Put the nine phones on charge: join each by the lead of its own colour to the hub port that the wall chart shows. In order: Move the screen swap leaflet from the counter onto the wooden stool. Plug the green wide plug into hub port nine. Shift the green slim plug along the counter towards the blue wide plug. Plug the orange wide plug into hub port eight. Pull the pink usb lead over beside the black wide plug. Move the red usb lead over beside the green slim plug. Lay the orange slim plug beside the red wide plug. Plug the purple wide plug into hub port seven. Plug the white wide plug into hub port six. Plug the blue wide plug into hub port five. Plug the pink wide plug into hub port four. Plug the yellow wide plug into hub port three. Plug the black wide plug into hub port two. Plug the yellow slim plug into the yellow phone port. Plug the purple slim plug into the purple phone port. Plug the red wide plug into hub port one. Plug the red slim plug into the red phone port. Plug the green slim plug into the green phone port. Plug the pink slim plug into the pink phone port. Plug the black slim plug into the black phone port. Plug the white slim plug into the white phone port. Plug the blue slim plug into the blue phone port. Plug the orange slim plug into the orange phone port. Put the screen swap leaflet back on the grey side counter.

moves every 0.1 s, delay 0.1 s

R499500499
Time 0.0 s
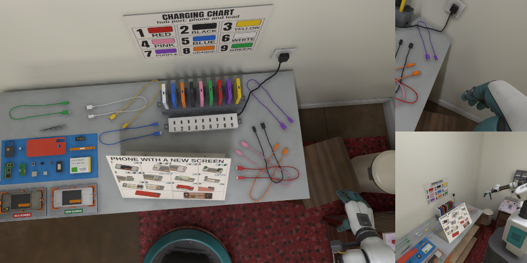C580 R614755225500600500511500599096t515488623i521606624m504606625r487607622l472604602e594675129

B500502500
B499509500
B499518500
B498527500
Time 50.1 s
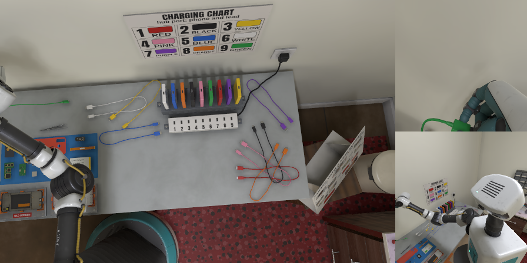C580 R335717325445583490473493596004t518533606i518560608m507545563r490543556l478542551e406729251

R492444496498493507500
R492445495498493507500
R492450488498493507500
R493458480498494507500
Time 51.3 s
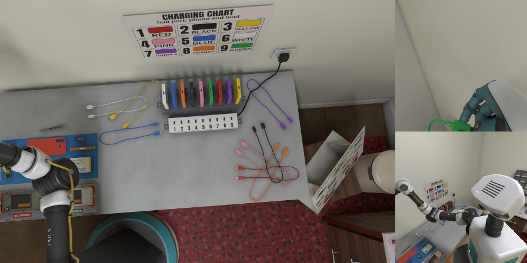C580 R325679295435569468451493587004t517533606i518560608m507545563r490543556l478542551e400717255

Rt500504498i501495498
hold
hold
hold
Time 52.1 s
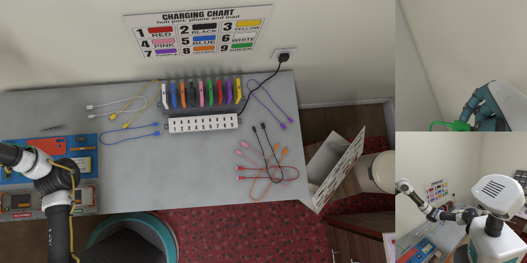C580 R326679295435568468450493586004t517533606i518560608m507545563r490543556l478542551e401717255

hold
hold
hold
hold
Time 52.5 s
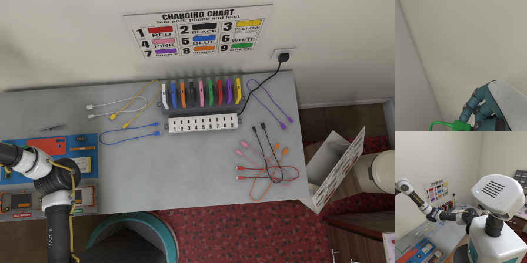C580 R326679295435568468450493587004t517533606i518560608m507545563r490543556l478542551e401717255

B499499499
B496498497
B490495494
B483492489
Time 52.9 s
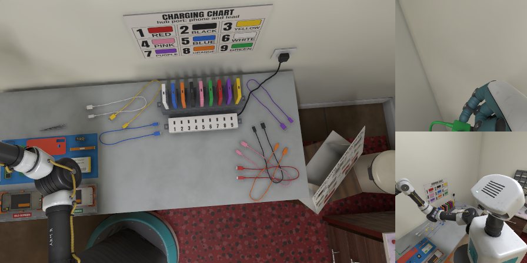C580 R327680295435569468451494587004t517533606i518560608m507545563r490543556l478542551e402717255

B477489485
B472486482
B467484479
B462482476
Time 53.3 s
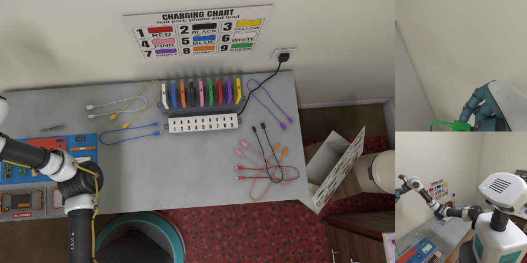C580 R351679296433568472456493589004t517533606i518560608m507545563r490543556l478542551e424717252

B459481473
B456479471
B454478470
B452477469
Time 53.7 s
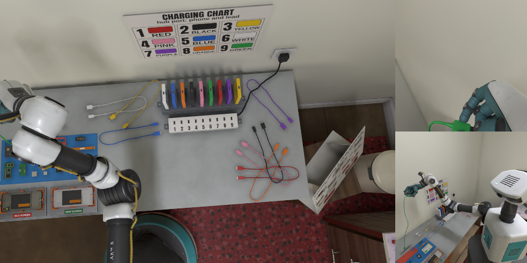C580 R380679295431568477463493593004t517533606i518560608m507545563r490543556l478542551e446717246

B452478468
B452478469
B453478470
B454478470
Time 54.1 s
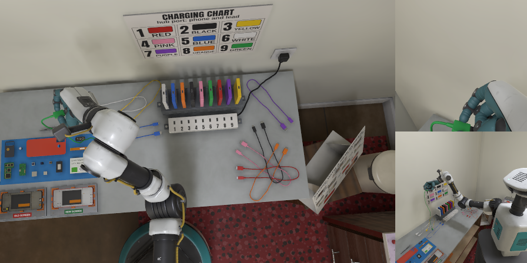C580 R418679291429568484472493596004t517533606i518560608m507545563r490543556l478542551e478717236

B456478472
B460480474
R494501498 B465484477
B470487480
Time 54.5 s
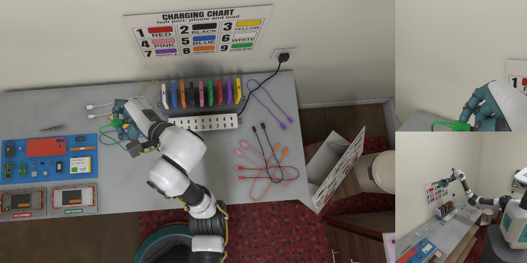C580 R453679284427568490480493598004t517533606i518560608m507545563r490543556l478542551e504717225

B475488483
B480490487
B486493491
B492496495
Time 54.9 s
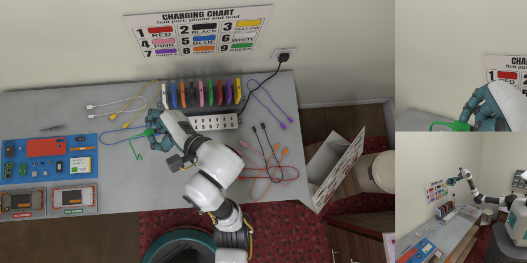C580 R470680279427568493484493599004t517533606i518560608m507545563r490543556l478542551e521717216

hold
hold
hold
hold
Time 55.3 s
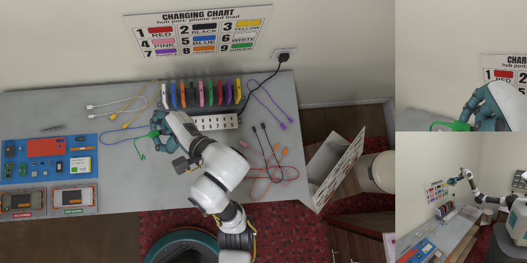C580 R472680279427568493485493599004t517533606i518560608m507545563r490543556l478542551e524717215

hold
Rt502504497
hold
hold
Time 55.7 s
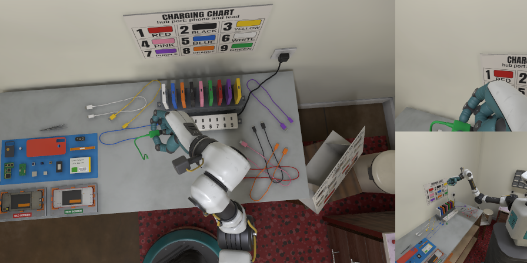C580 R472680279427568493485493599004t518533606i518560608m507545563r490543556l478542551e524717215

R487501497500503500500
R474502494499506501500
R462503492499509502500t500505498i501494497
R456503491499511502500t500504498i501495497
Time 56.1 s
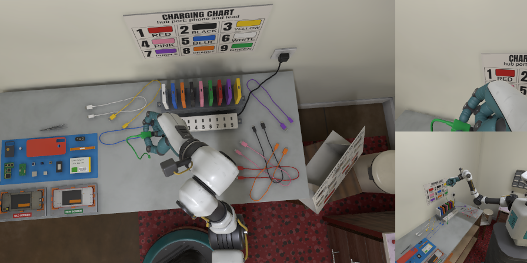C580 R465680278426567497491494599004t519533606i518560608m507545563r490543556l478542551e518719215

R454504491499512501500i501494497
R453503491499512501500t500506497i501493497
R453504491499512501500t500505497i501494497
R455505491499511502500t500506497i501493497
